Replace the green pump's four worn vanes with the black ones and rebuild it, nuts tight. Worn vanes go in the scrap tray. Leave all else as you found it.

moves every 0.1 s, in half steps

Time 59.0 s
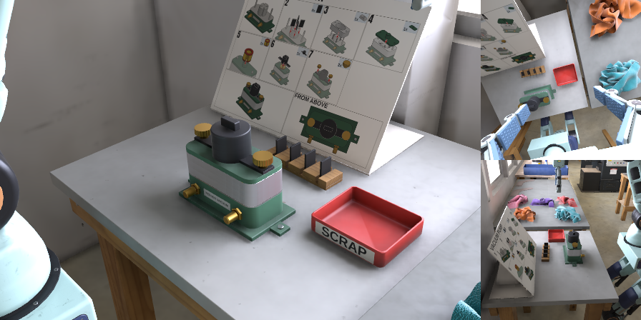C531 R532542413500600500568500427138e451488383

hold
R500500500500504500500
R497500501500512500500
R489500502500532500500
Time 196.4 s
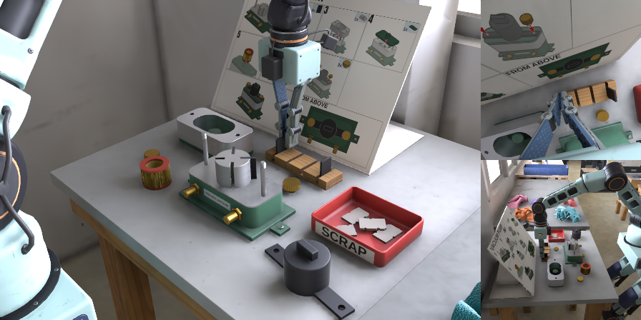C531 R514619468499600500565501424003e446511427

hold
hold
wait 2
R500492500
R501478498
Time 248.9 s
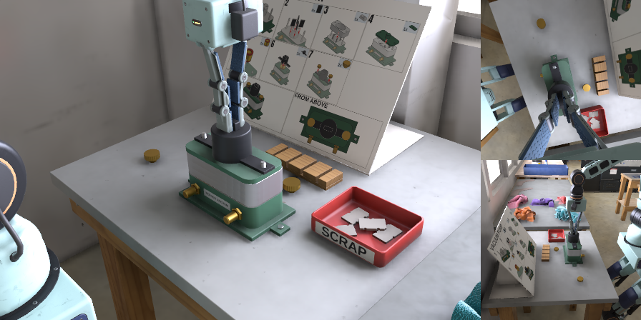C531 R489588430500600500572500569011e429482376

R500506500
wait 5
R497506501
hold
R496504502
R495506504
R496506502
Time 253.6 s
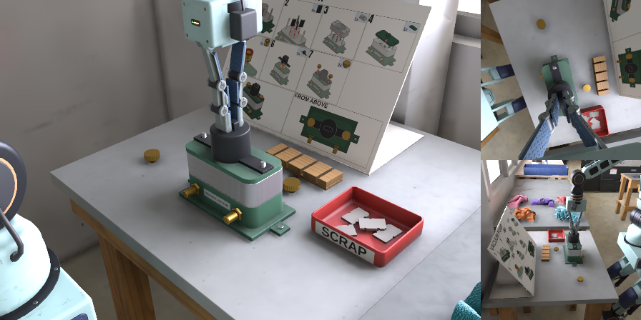C531 R488588430500600501573500568011e429481376

hold
R499506497
R499506502
R499506502
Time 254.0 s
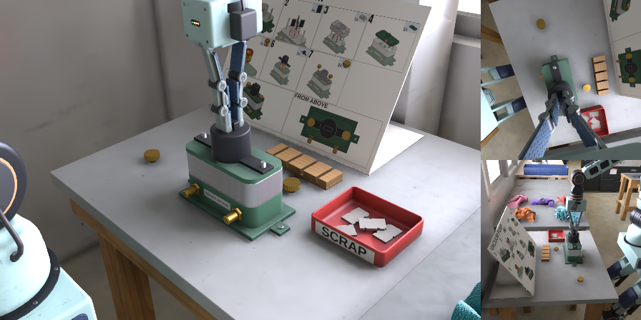C531 R488588430500600500573500568011e429482376

hold
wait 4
R498506503
R498506506
R499506509
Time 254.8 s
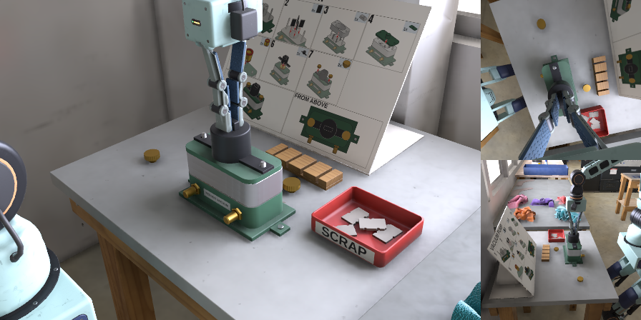C531 R488588430500600500573500569011e429482377

hold
R499506504
R498506499
hold
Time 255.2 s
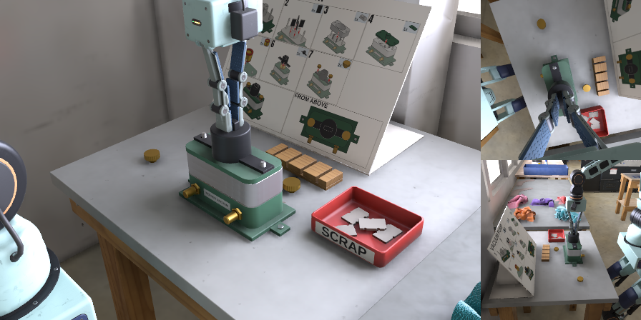C531 R488588430500600500572500569011e429482377

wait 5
R500500500500500500500
hold
hold
hold
R500500500500500500517
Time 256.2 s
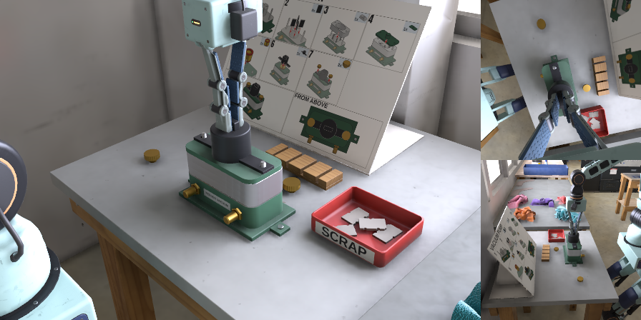C531 R488588430500600500573500569011e429482376

hold
hold
hold
R500500500
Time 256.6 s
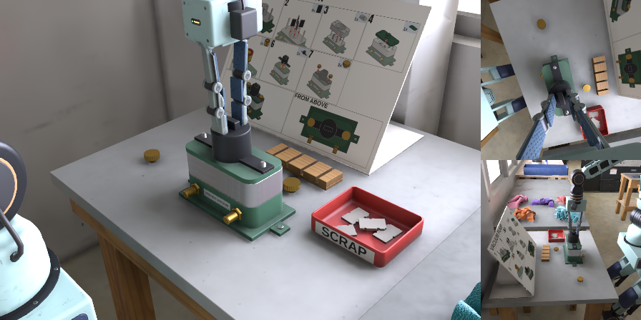C531 R488587430500600500573500569028e429481376

R500492500
R500478500499502502500
R503462502499508502500
R514462507500522500500
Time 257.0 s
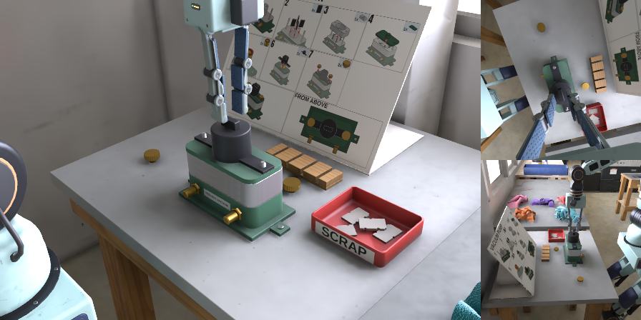C531 R489582431499600500576500565028e428481375

R533478512500548500500
R549496516499574502516
R562512522497594501500
R567530522498602499500
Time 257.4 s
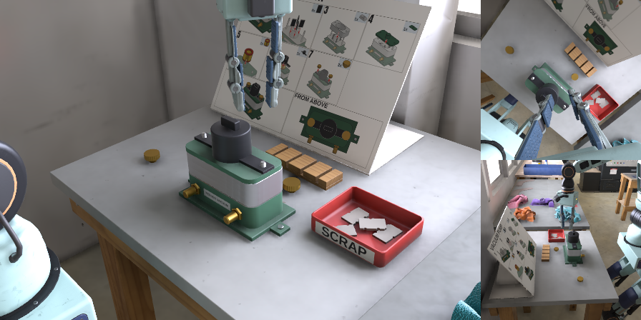C531 R499581434499600500598501521037e434483382

R564556523498600499500
R557576518501588498500
R543586514501564498500
R526586508501540498500
